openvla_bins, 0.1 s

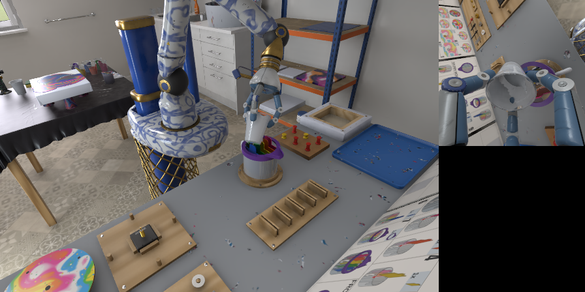R 110 -76 743, -23 97 -4, 39 13 91, 58, tips 0 -38 146, 30 18 146, -31 20 147. Camera 570, -7 -82 -56

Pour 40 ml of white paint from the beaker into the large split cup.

127 127 127 140 131 123 76 128 128 128 128 128 128 128 128 128
